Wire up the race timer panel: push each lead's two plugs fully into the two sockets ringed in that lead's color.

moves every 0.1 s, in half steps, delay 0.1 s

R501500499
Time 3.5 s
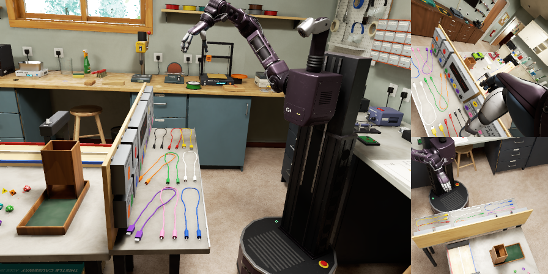C522 R493534578500600500411500454081t513490603i518589604m503590605r489590602l476588586e554509639

Rm500499500
Ri498500500m500484499r500491501l500498501
Ri496500500m500463488r500464495l502480506
Ri496500500m501453468r502446473l505455497
Ri497500500m502464463r502457456l506448473
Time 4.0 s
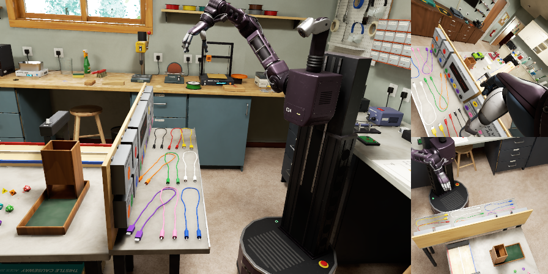C522 R493534578500600500411500454073t513490603i515589604m503562599r489566601l477576590e554509639

Rm501484473r502480463l503468461
Rm501496488l502489470
Rm500499494l500500486
Rt500501500i500499500m500500496r500500495l501500495
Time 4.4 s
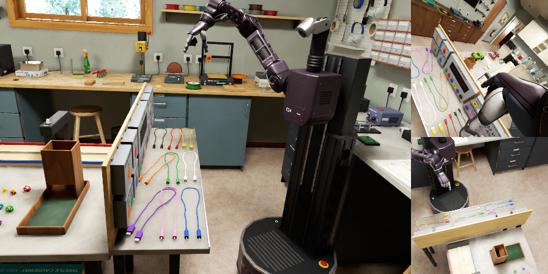C522 R493534578500600500411500454061t513489603i513589604m505537566r491533560l482532554e554509639

R503500497t500512501i500489501
R503502497t500514501i500486501
R503504497t500514501i500485501
Rt500512500i500487500
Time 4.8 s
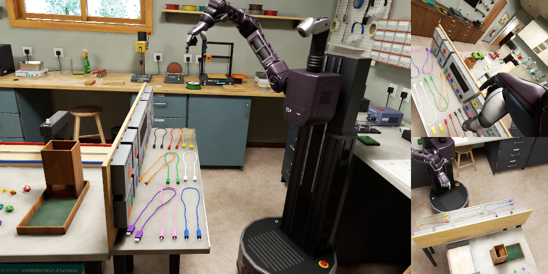C522 R493534578500600500411500454043t513501604i513577605m505537563r491533556l482532550e554509639

Rt500513500i500487500
Rt500513500i500488500
Rt500511500i500489500
Rt500508500i500495500
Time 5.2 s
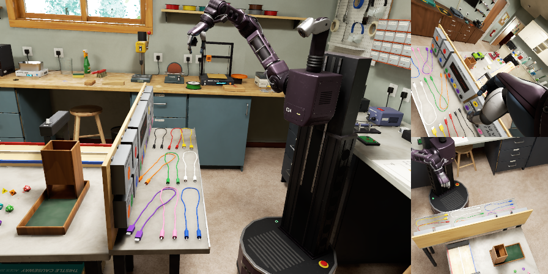C522 R493534578500600500411500454021t513516605i513561605m505537562r491533555l482532550e554509639

Rt500502500i500496500
Rt500501500i500499500
R504498498t501509497i501489497m500500499r500500499l500500499
Rt500502499i500498499m501500500r500501500
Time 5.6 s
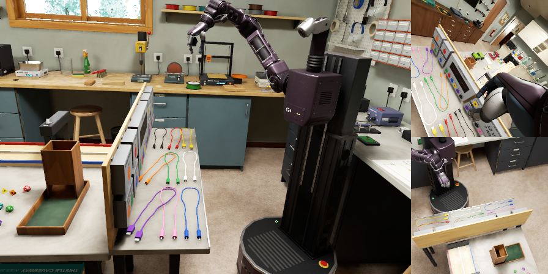C522 R493534578500600500411500454014t513520605i513557605m505537562r491533555l482532550e554509639

Rt501512497i501489497m500500499r500501499
Rt499497501i499504501m500500501r500500501
Rt500506499i500495499m500500499r500500499
Rt499494502i499507502m500500501r500500501l500500501
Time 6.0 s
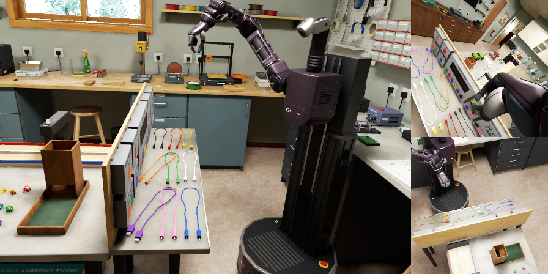C522 R493534578500600500411500454004t513527603i514550604m505537562r492534555l482533549e554509639

R501492499e500494500
R501480499e500482500
R503468497e499468501
R503458497e499458501
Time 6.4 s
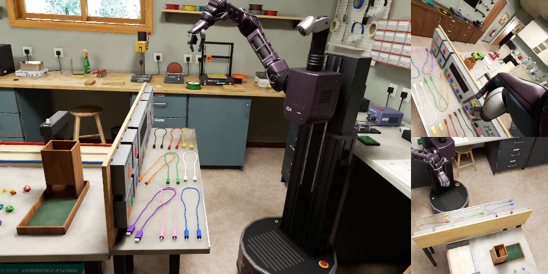C522 R493532578500600500411500454010t512523605i513555605m505537563r492534556l482533550e554508639

R503448497e500452500
R501440499e500450497
R501442499e500450497
R503448497e500452500
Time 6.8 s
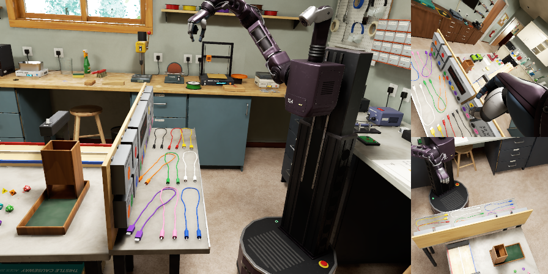C522 R493521578500600500411500454011t512523605i513555605m505537563r492534556l482533550e554499639

R503454497e500454503
R503454497e500454503
R501454499e500454503
R501450499e500454500
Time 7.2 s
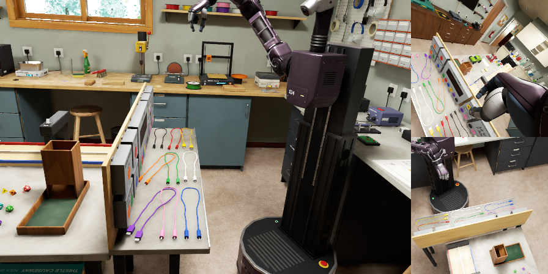C522 R493511577500600500411500454011t512523605i513555605m505537563r492534556l482533550e554489638

R501454499e499456501
R503454497e499456501
R503454497e500456503
R503452497e501454501
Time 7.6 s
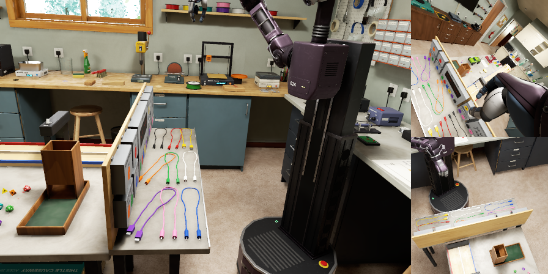C522 R493502578500600500411500454011t512523605i513555605m505537563r492534556l482533550e554480638

R501454499e501454501
R503454500e500456503
R503460500e499458504
R503472497e498464506
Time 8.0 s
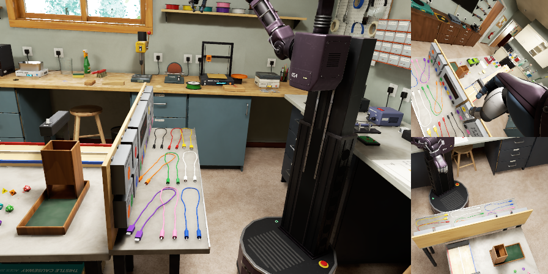C522 R493493578500600500411500454011t512523605i513555605m505537563r492534556l482533550e554470638

R503484497e499478504
hold
hold
hold
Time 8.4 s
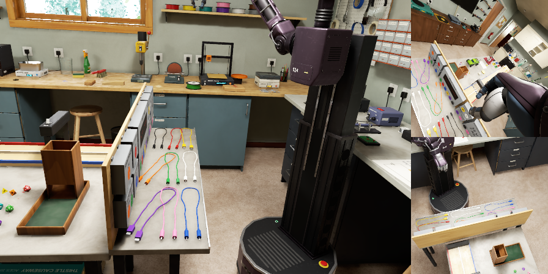C522 R493490578500600500411500454011t512523605i513555605m505537563r492534556l482533550e554465639

R500502500
R495510506499500499500
R487526518497502495500
R478546528495504493500
R470568540492506491500e475548540
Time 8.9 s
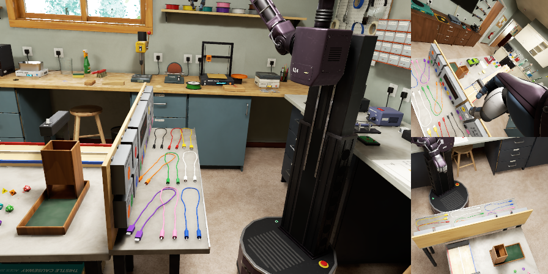C522 R492493579502600499411501455011t512523605i513555605m505537563r492534556l482533550e553467641

R466588550491506486500e470564549
R465608560489508482500e471580557
R471628565489510482500e477590562
R481644569486510482500e486604567
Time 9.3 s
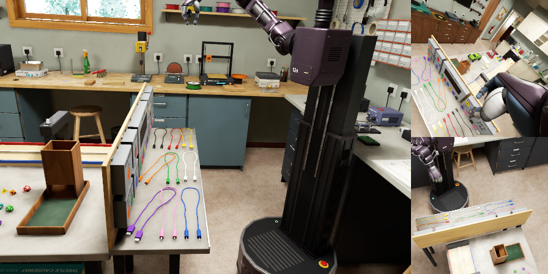C522 R485510589510599492409506458011t512523605i513555605m505537563r492534556l482533550e548479650

R493656574486508482500e499614571
R507660573486506485500e513622570
R521660570485504490500
R533656559484500494500
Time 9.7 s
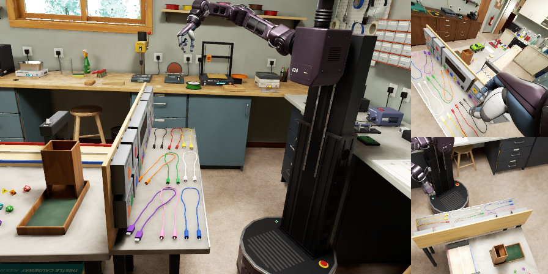C522 R483540603521596482408514463011t512523605i513555605m505537563r492534556l482533550e547501663

R545652543483496498500
R557648524483496501500
R565638505482496503500
R572628489482494503500
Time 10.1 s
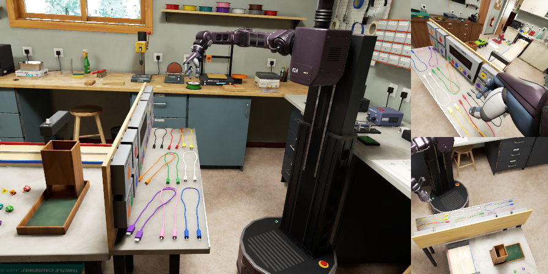C522 R491571613524593471409511460011t512523605i513555605m505537563r492534556l482533550e556528674

R572614476480494504500e574614501
R572598465480496504500e573610490
R568580456480498504500e573600482
R562562454482498505500e565582478
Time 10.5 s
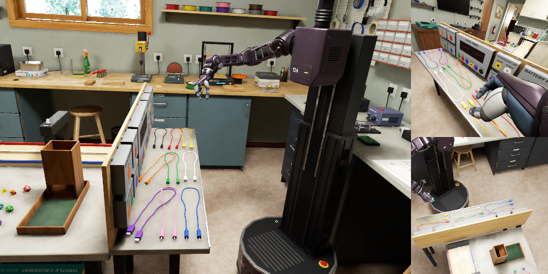C522 R505594609523588459410503456011t512523605i513555605m505537563r492534556l482533550e571551675

R553548456483498507500e558566477
R544536459488498505500e548554479
R533524465490500505500e537540479
R523514475492500503500e526526486
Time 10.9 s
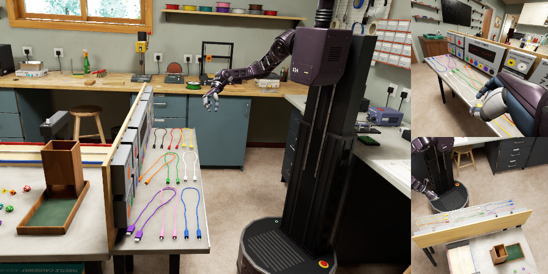C522 R516605600520584450411494455011t512523605i513555605m505537563r492534556l482533550e583566670

R513508485e515514492
hold
hold
hold
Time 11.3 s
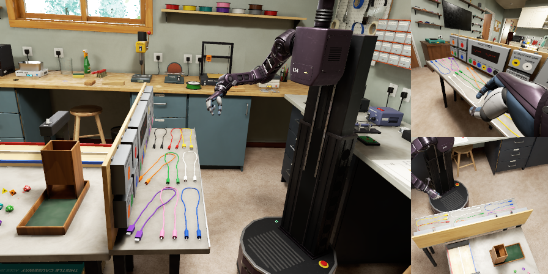C522 R519607596519582447411491455011t512523605i513555605m505537563r492534556l482533550e586570668

hold
hold
R500500497
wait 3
B503501498
B511504491
R498500496 B523507482
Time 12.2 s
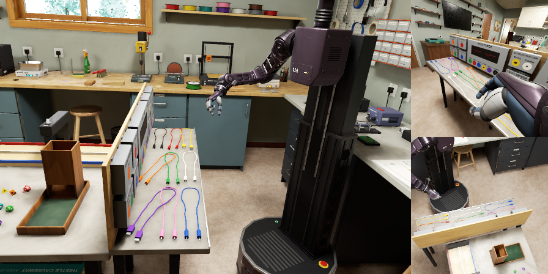C522 R519607597518582446411491456011t512523605i513555605m505537563r492534556l482533550e586570668

B534511474
B544514467
B552516461
B558517456
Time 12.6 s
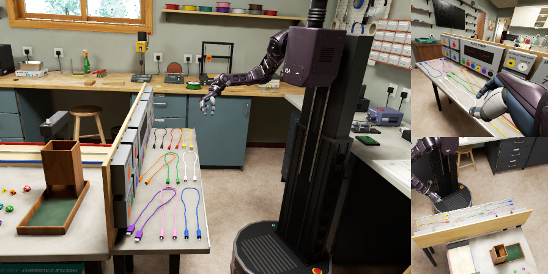C522 R510607594515582445408491462011t512523605i513555605m505537563r492534556l482533550e582570661

B561517454
B563518452
B564518451
B560518454
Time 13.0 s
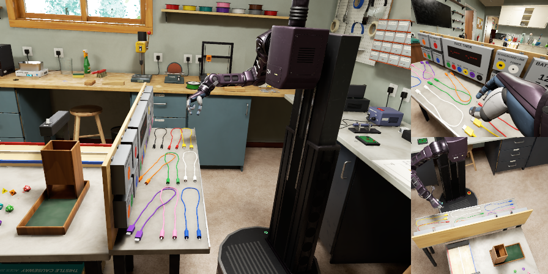C522 R491607593506582444403491477011t512523605i513555605m505537563r492534556l482533550e574570649

B555516458
B549515463
B540512469
B530509477
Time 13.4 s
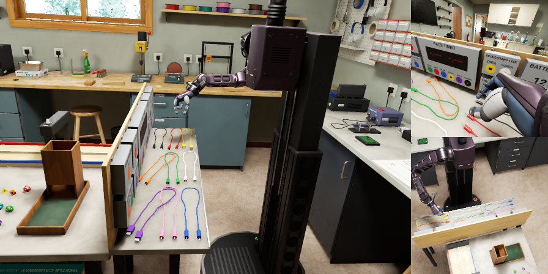C522 R476607593499582443401491489011t512523605i513555605m505537563r492534556l482533550e565570638

B519506486
B508503494
hold
hold
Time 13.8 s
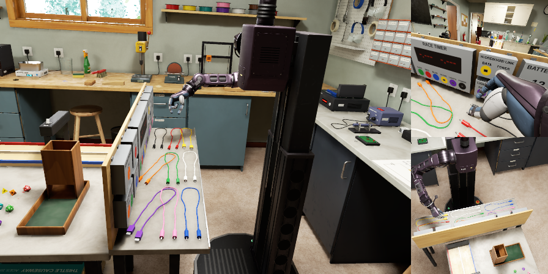C522 R471607594497583444401491492011t512523605i513555605m505537563r492534556l482533550e561569635

hold
hold
hold
R493510496
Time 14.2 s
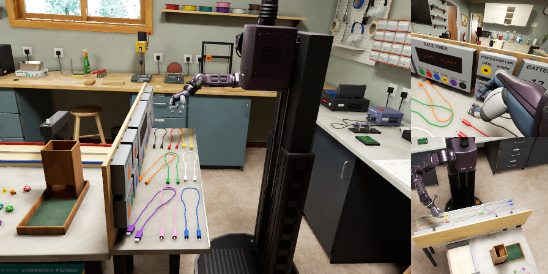C522 R472607594497582444401491492011t512523605i513555605m505537563r492534556l482533550e561570635

R484522497
R469544496
R454562494
R447574493500502500500
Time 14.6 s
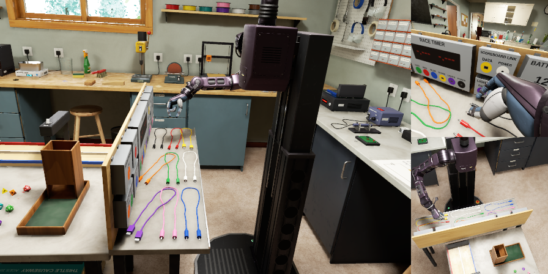C522 R468613593497582443401491492011t512523605i513555605m505537563r492534556l482533550e558572633

R449572495
R461554495
R476532497
R489516498
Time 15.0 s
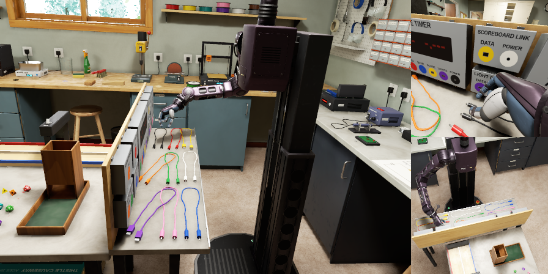C522 R458626593497582443401491493011t512523605i513555605m505537563r492534556l482533550e548579627

hold
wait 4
R501500499
hold
hold
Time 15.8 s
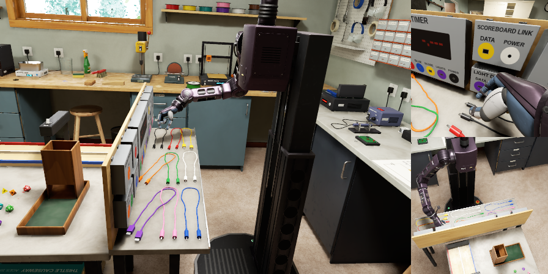C522 R458627593497582443401491493011t512523605i513555605m505537563r492534556l482533550e547580626

hold
R497514497
R496530496
R493550493501500499500
R490562494
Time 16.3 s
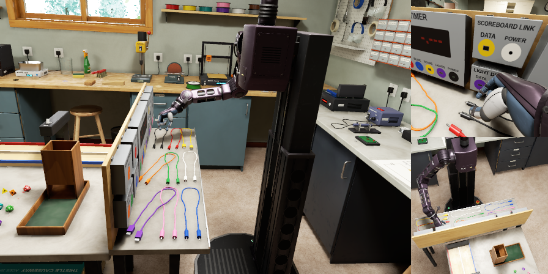C522 R457629593497582443401491493011t512523605i513555605m505537563r492534556l482533550e546582625

R490558494
R493542496501500501500
R497524497
hold
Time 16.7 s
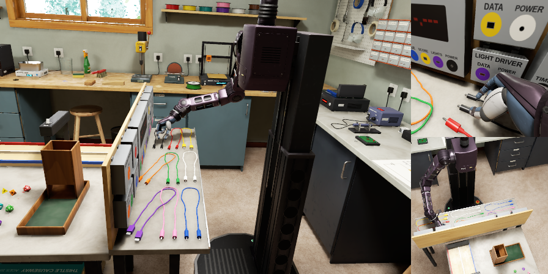C522 R455641592497583444401492493011t512523605i513555605m505537563r492534556l482533550e542586619

hold
R501500499
hold
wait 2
R499508489500498500500
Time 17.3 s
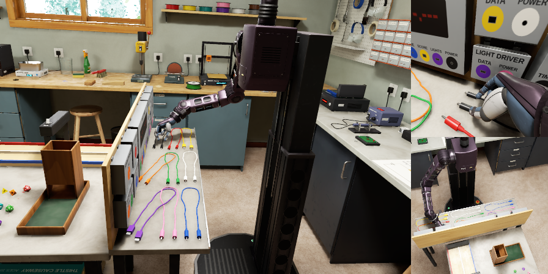C522 R455642592497583444401491493011t512523605i513555605m505537563r492534556l482533550e542586619

R500518482
R499528477
R500530479
R500528484
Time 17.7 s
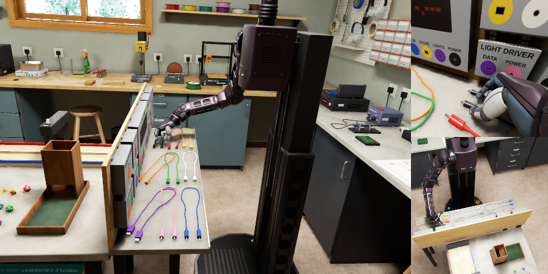C522 R455646589497583444401491492011t512523605i513555605m505537563r492534556l482533550e541588616

R501524490
R501516496
hold
Rt496498500
